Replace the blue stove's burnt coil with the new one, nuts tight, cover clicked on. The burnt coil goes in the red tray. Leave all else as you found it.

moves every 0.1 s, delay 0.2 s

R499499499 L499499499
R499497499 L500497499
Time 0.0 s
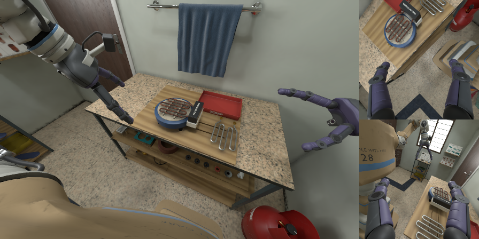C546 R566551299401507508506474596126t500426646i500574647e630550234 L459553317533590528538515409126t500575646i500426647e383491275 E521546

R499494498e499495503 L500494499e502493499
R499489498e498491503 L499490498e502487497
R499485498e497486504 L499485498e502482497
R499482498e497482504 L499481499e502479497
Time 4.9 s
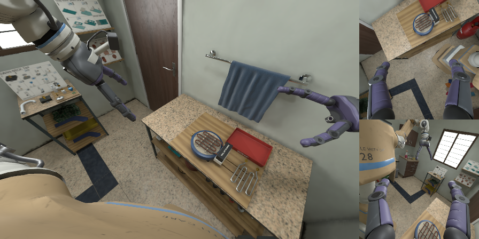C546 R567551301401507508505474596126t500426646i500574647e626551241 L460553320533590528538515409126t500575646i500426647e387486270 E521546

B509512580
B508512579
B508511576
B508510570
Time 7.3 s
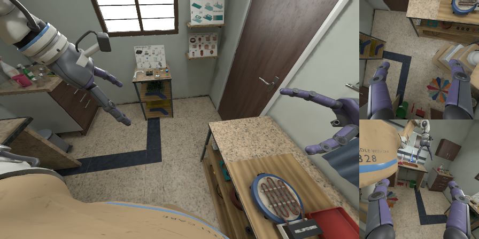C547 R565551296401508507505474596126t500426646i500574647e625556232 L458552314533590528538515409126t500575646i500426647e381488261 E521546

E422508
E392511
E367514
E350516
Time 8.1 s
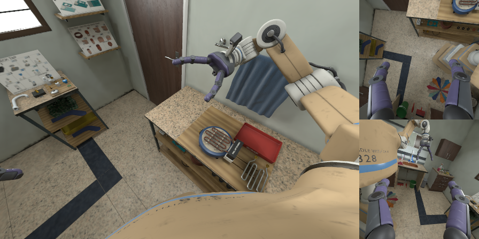C552 R499549324424508435436474572126t500426646i500574647e587554321 L409551263503590543591515462126t500575646i500426647e392487171 E477551

E404510
E436507
hold
hold
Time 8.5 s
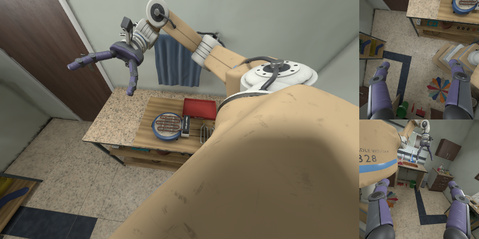C555 R448548310471507404407474526126t500426646i500574647e523553355 L406550210479590538597515517126t500575646i500426647e441486124 E444554

hold
hold
hold
hold
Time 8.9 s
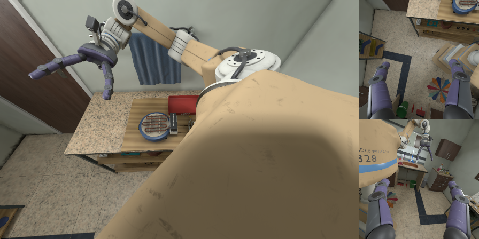C555 R438548304483507402405474514126t500426646i500574647e508553357 L409550199475590535595515529126t500575646i500426647e454485118 E437555

hold
Re489485498
R506500492e493482500
R506500493e495481500
R506500494500501500500t500503500i500497500e495484502
R506507496502505497500t500512500i500488500e502492501
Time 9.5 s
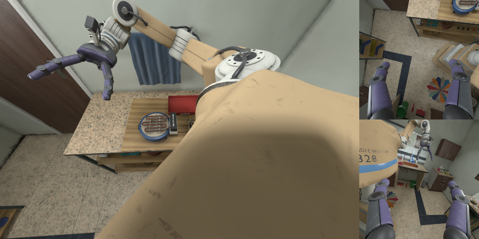C555 R438548304483508402405474514126t500426646i500574647e510552358 L409550199475590535595515529126t500575646i500426647e454485118 E437555

R507516498505510494500
R510526502506515496500t500510499i500490499
R513534505505518500500t500507500i500490500
R515536508503518503500t500506500i500489500
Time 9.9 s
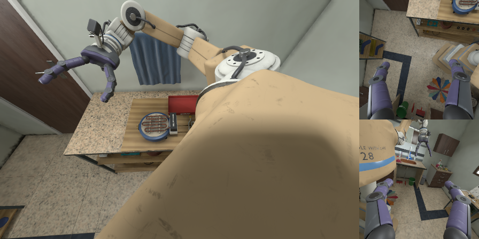C555 R439551304476513404405477520111t500436646i500564647e518552361 L409550199475590535595515529126t500575646i500426647e455485118 E437555

R515535509502518505500t500505500i500488500
R514534509501518506500t500506500i500489500
R514531509500518507500t500507500i500490500
R514529509499518506500t500508500i500495500
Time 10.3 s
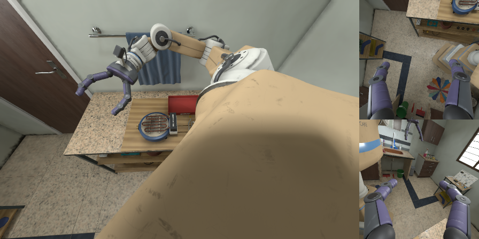C555 R443566308452517414414473543091t500444646i500551647e539560360 L409550199475590535595515529126t500575646i500426647e454485118 E437555

R515528508498518506500t500508500i500496500e523502493
R515526508498518505500t500508500
R514525508497518504500t500503500i500487499
R514523507497517504500t500498500i500499500
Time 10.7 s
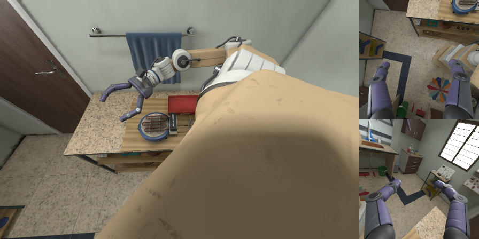C555 R447578312431512429430466563073t500453646i500543647e557557358 L409550199475590535595515529126t500575646i500426647e454485118 E437555

R514522507497517504500t500501500
R514520507497517503500
R513520507496518502500t500503500
R513519506496517501500
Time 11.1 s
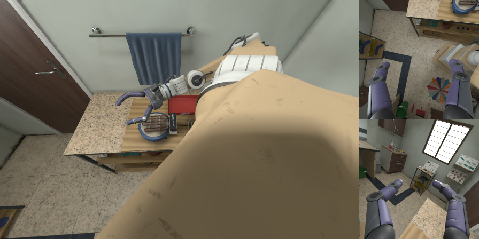C555 R450588316415505448450466580066t500455646i500538647e564555355 L408550200475590535595515529126t500575646i500426647e454485118 E437555

R512518506496516501500
R512518506496517500500
R513518506496517500500
R513518506496517499500
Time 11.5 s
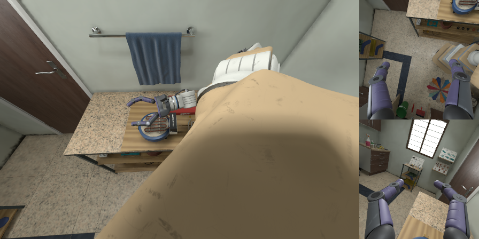C555 R454597321404501471472471591066t500458646i500541647e570562350 L408550200475590535595515529126t500575646i500426647e454485118 E437555

R512518507496516499500
R513518507495516499500
R514518507494517498500
R513518506494517498500
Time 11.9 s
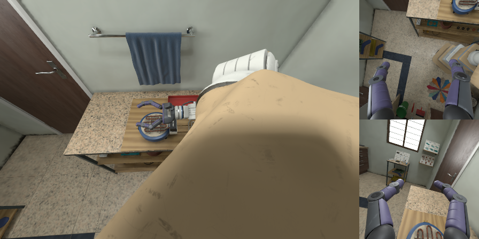C555 R459604325400501496496477597066t500458646i500541647e576571340 L408550200475590535595515529126t500575646i500426647e453485118 E437555

R513518506495517498500
R514518506494517497500
R514518507494517496500
R515519507493517497500
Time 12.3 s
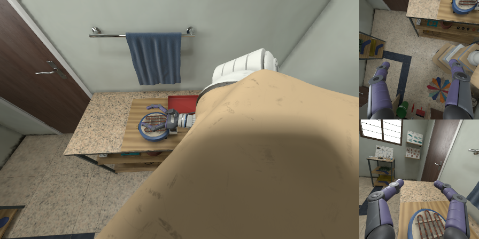C555 R464612329402505521520485597066t500458646i500541647e581580327 L408550200475590535595515529126t500575646i500426647e453485118 E437555

R515520507493517497500
R515520507492518496500
R515519507492518496500
R516519507492518495500
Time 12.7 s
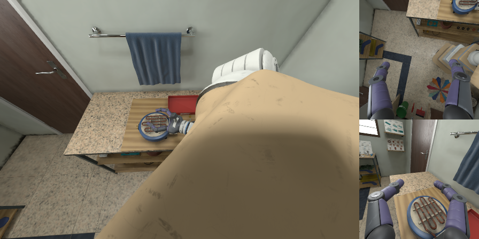C555 R470621334411513544543493590066t500458646i500541647e583587314 L408550200475590535595515529126t500575646i500426647e453485119 E437555

R516520508492519495500
R516521508492519495500
R517521508491519495500
R517522508490520495500
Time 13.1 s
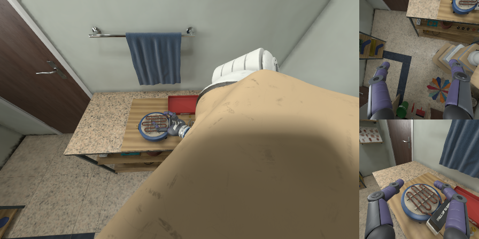C555 R477629338427525564566500575066t500458646i500541647e581593299 L408550200475590535595515529126t500575646i500426647e453485119 E437555

R516522508490520494500
R515523508489521494500
R514523508489521495500
R512524508489520494500
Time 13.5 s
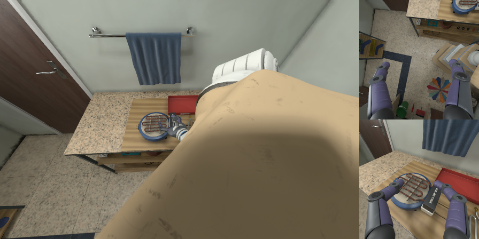C555 R484639342451540577585503552066t500458646i500541647e574599286 L408550200475590535595515529126t500575646i500426647e453485119 E437555

R511524508488521494500e442518477
R509523508489520495500e437514477
R507521506490517496500e441513491
R505514503493511497500e456511504
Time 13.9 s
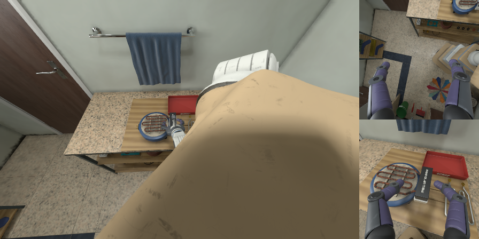C555 R489649346480556580597502523066t500458646i500541647e558605275 L408550200475590535595515529126t500575646i500426647e453485119 E437555

Re472507508
hold
R503501501500501500500
hold
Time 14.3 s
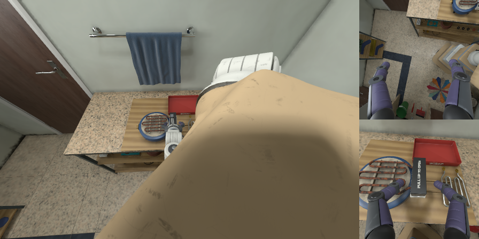C555 R491655347495565576600499507066t500458646i500541647e547607272 L408550200475590535595515529126t500575646i500426647e454485119 E437555

hold
hold
hold
R503501500
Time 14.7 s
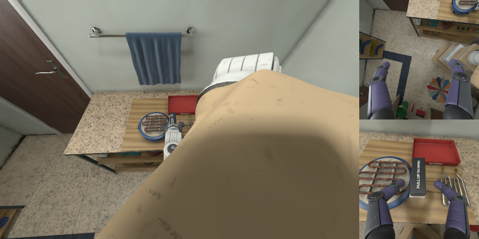C555 R491655347496565576600499506066t500458646i500541647e546607272 L408550200475590535595515529126t500575646i500426647e454485119 E437555

R504501500
hold
hold
R502508507501499500500t500501500i500499500
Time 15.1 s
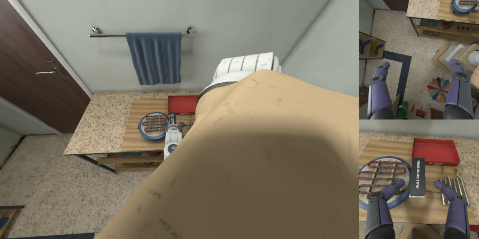C555 R492655347496565576600499506066t500458646i500541647e546607272 L408550200475590535595515529126t500575646i500426647e454485119 E437555

R501514514
R500517518
R500518518500499501500
R501517516
